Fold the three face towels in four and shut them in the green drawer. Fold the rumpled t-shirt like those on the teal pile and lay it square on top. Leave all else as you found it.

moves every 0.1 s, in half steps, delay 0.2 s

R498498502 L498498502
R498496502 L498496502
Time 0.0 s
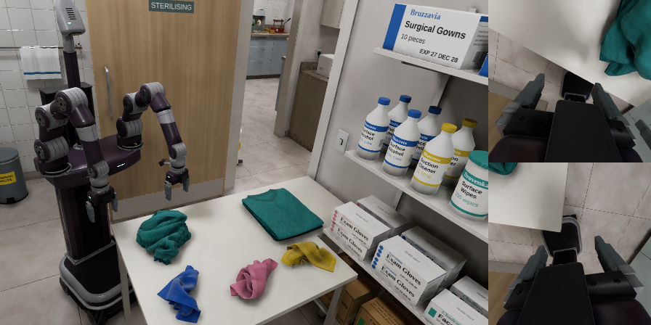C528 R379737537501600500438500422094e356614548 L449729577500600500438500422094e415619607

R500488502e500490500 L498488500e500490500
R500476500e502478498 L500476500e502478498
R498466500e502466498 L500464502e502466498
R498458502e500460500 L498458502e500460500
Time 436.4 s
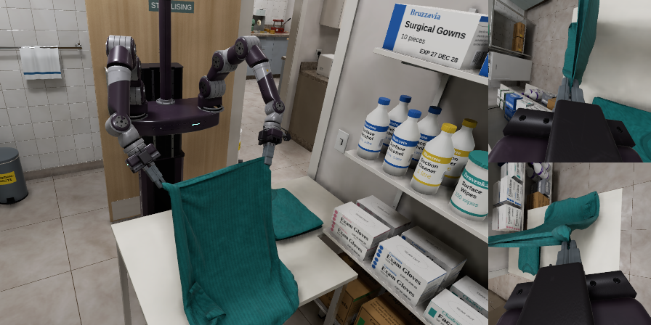C528 R456650477563575478433537435003e407562542 L542650528492572431459561568007e513561607

R512498478 L512498478 B487500500
R510498479 L512498480 B487500500
R509496483 L511496484 B488500500
R509496485 L511496486 B489500500
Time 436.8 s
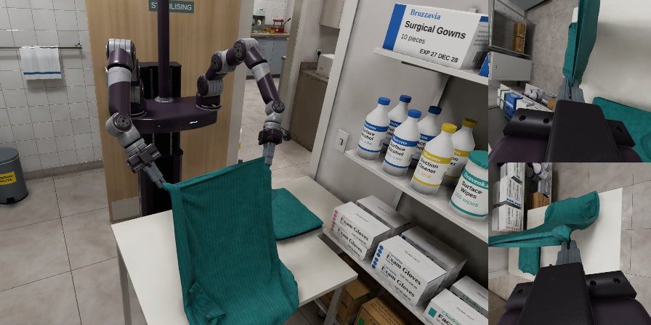C528 R457650477562575478433537436003e406566544 L542650528492572431459561568007e511564609

R509496483 L511498486 B489500500
R509498485 L509498485 B490500500
R507498487 L507498487 B491500500
R507498487 L508496487 B492500500
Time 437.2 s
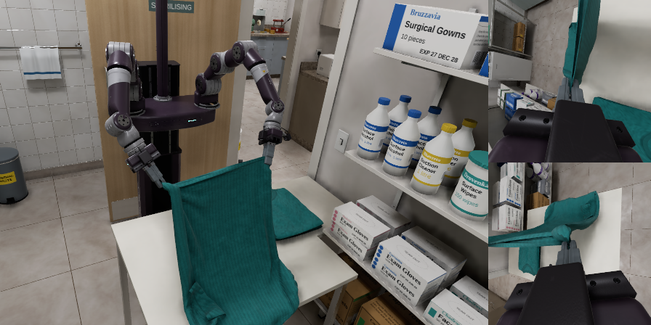C528 R456650477562575478433536435003e405568546 L542650528492572431459561568007e510566610

R506498489 L508498489 B492500500
R506498491 L506498491 B493500500
R505496493 L503498494 B494500500
R503496494 L503496494 B495500501
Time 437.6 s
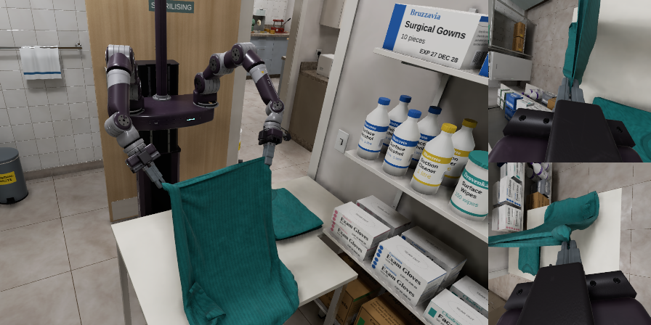C528 R456650477562575478433537436003e404570547 L542650528493572431459561568007e510568612

R503498496 L503498494 B496500501
R503498496 L503498496 B497500500
B498500499
R500498500 L500498502
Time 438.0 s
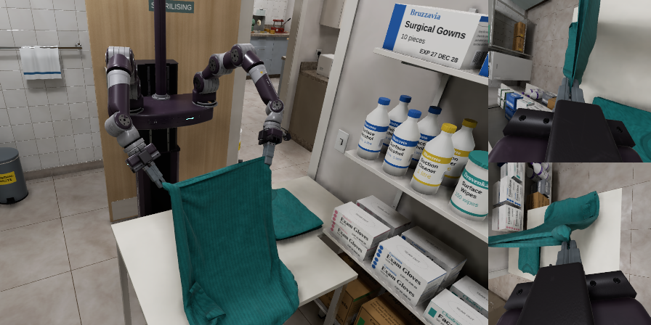C528 R456650477562575478433536435003e404572548 L542650528493572431459561568007e509569613

L500498502
hold
hold
hold
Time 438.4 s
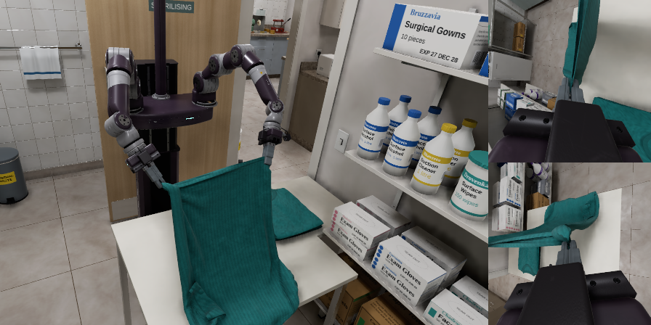C528 R456650477562575477433537436003e403572548 L542650528493572431459561568007e509569613

hold
R493506513500500500500 L492508513
R485518524502498502500 L485520524502500500500
R479528535504498503500 L479528535504500503500
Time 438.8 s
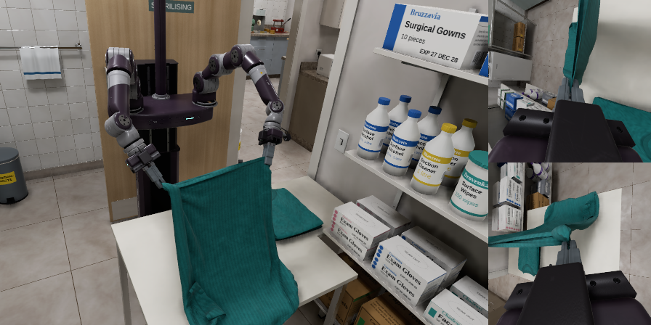C528 R456651478562575478433537436003e403572548 L541651529493572431459561568007e509569613

R474536542504498503500 L476536542504500503500
R473538546503498505500 L473540546504500503500
R473540546505498505500 L473540546
R473538546506498503500 L473540546504500503500
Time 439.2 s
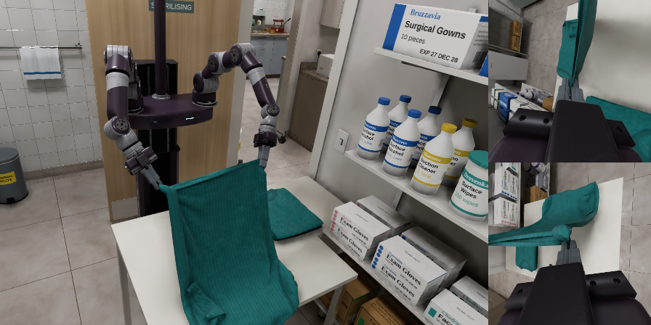C528 R451659486561577480433536435003e402570550 L536659537492573432458559569007e508568614

R471540545506498503500 L471540545506502503500
R471540543505496505500 L471540543
R473540546505496505500 L471540545504500503500
R473538546506498503500 L473540546504500503500
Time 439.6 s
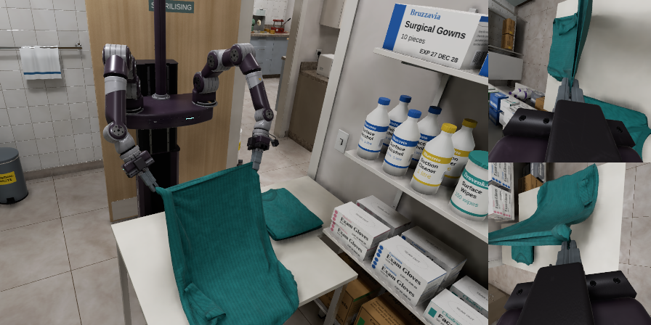C528 R446667494559579484433537436003e400570550 L531667545490575434458557571007e508569615

R473538546504498503500 L473540544504500503500
R473540544503498505500 L473540544504500503500
R476540542505498505500 L474540542504500503500
R476540542505498505500 L474540542506500503500
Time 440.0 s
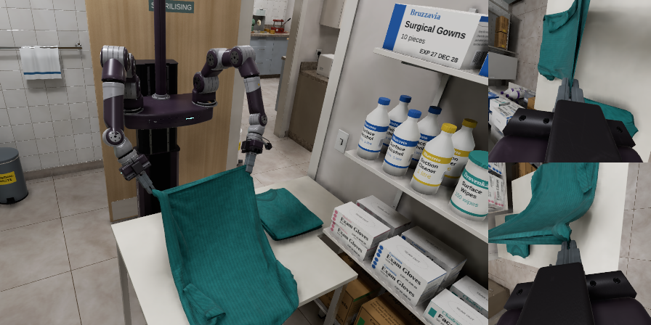C528 R439677504556582487433536435003e398572550 L525677555489576436456554572007e509572617

R476540540505498505500 L476540540
R476538540506498503500 L476540540504502501500
R477538538504498503500 L477540538504502503500
R479540537504498503500 L477538536504500503500
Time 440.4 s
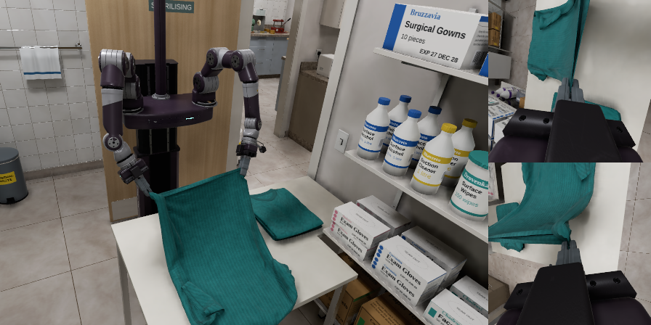C528 R435685511554584491433536436003e397575549 L520685562488578438456552573007e510575617

R479540537505498505500 L479540537504500503500
R479540537505498505500 L479540537506500503500
R481540535503498505500 L481542535
R482540533504496503500 L482542533504500501500
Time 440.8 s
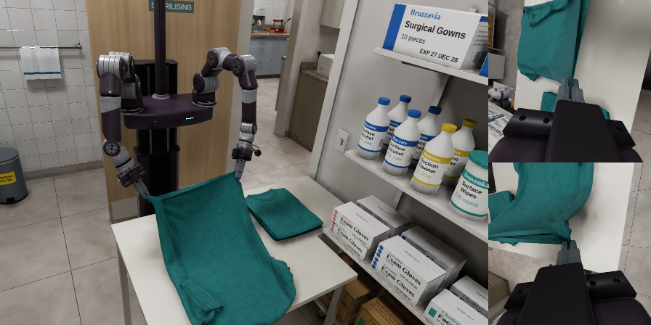C528 R430694519552585494433537436003e396580547 L516694570486579440455549575007e511581618

R480540533506496503500 L480540533504500503500
R482540531505498505500 L480538531506500503500
R482540531503498505500 L482540533
R482540531503498505500 L482540531504500503500
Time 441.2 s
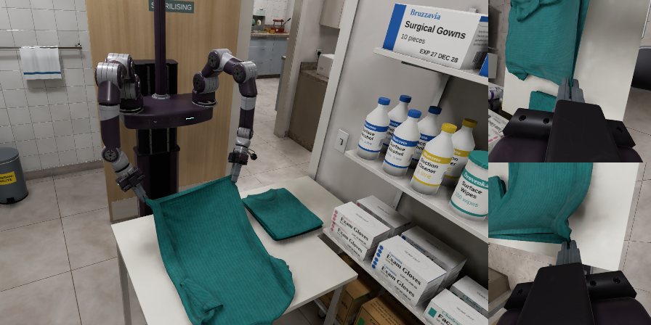C528 R426704526549587499433537435003e395586545 L511704577484580443454545576007e513588618

R482538531503498505500e496530489 L484540530504500503500
R484538530504498503500e497532483 L482540529506500503500
R485538528504498503500 L483538527
R483538525504500503500 L485536528504500501500
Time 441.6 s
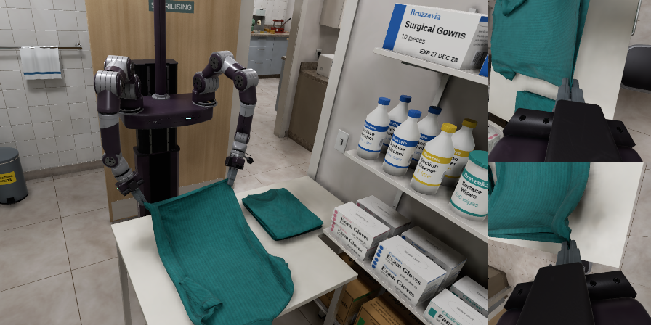C528 R422714533546589502433537435003e393595543 L508714584483582446453542578007e515598618

R485536526504500503500 L487536526504500501500
R485536526502498502500 L485536526
R485536526502498502500 L485536524502500502500
R488534522502500502500 L485536526504500503500
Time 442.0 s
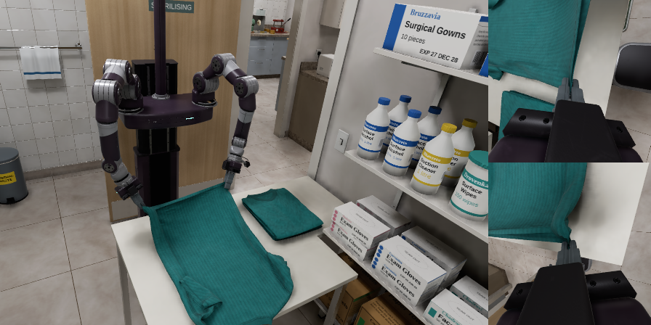C528 R419722537545589504433537436003e392600542 L505722588482583448453540579007e516603618

R487534524502500502500 L487534524504500501500
R487534524502498502500 L488534522504500501500
R488534522502498502500 L488534522
R486536522504498503500 L487536524504500503500
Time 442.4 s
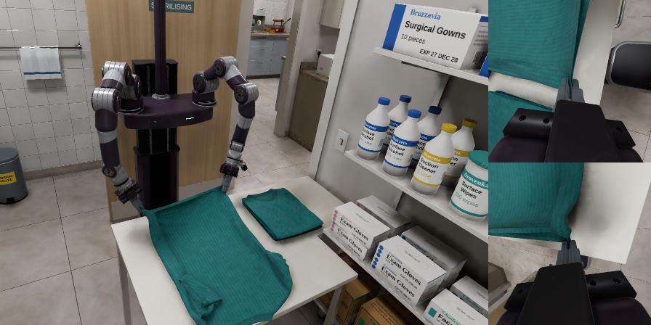C528 R417730542543590506433537436003e391608542 L502730593481584449453537580007e517611619

R486534522 L488534522
R491526517502500502500 L488526518
R493516513 L492516513502500500500
R496508509 L497508507
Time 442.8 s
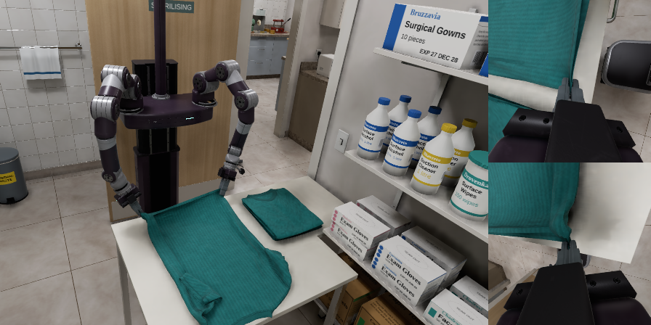C528 R414738546542591508433537436003e389617542 L499738598479585451452535581007e518621621

hold
hold
hold
hold
hold
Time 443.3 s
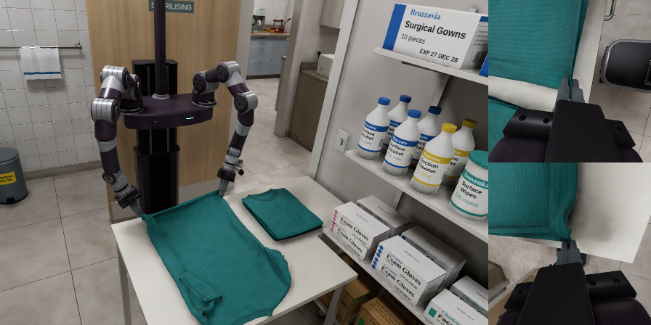C528 R413739547541591509433537436003e389618542 L499740598479585452452534581007e518622621

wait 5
R500502502 L499502504
R499508504 L499508504
R497514504 L499514504
R497518506 L497518504
R497518504 L497518504
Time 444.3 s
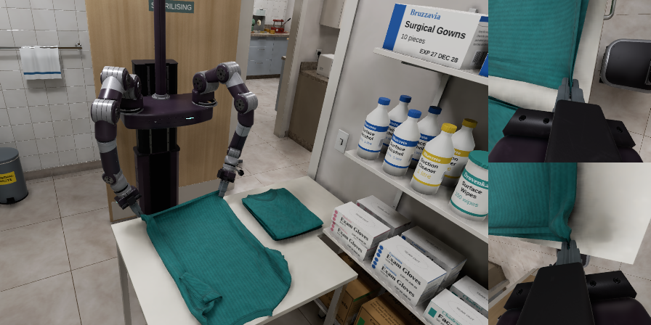C528 R413741548541591509433537436003e389619543 L499741599479585452452534581007e518623622

R497518506 L497518506
R497514504 L499514504
R499508504 L499508504500498500500
R500504502
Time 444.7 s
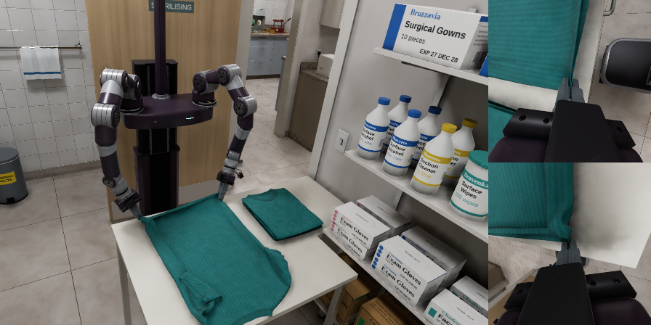C528 R413745548541591509433537436003e388623543 L498745599479585452452534581007e518627622

L499500504
hold
hold
hold
R500498502500500500527 L500498502500500500521
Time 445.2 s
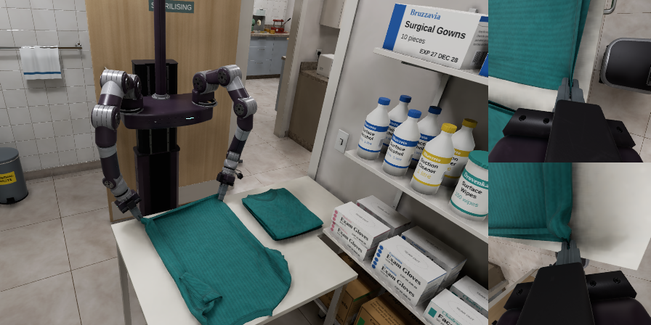C528 R413746548541591509433537436003e388625543 L498746599480585451451534580007e518629622

hold
hold
hold
hold
hold
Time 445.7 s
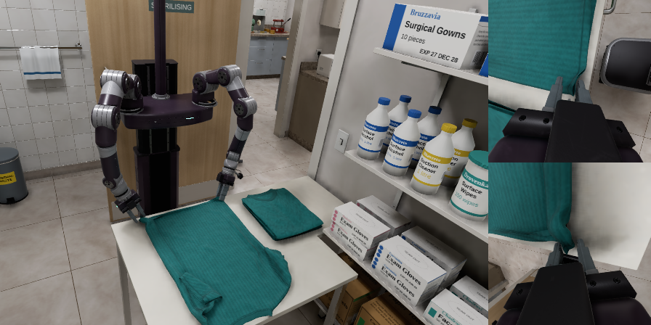C528 R413746548541591509433537436030e388625543 L498746599480585452451534580028e518629622

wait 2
R494486501 L503486507
R488472500 L506472511
R486466501 L510466514
R486468501 L510468514500502498500
R486468501 L508468512
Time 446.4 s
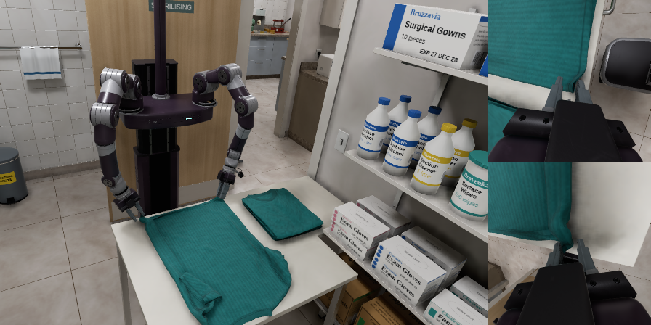C528 R411742548541591508433536436030e386620543 L499742601480585452451534580028e520624624

R488470500 L508470512
R492482500 L504482509
hold
R500498502 L500498500
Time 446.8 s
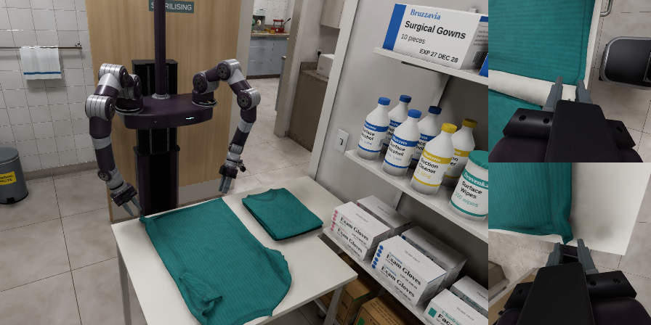C528 R408736548541591508433536436030e384614543 L501736603480585452452534581028e521618626

L500498500
hold
hold
R500486498500500500540 L502488498501494506540
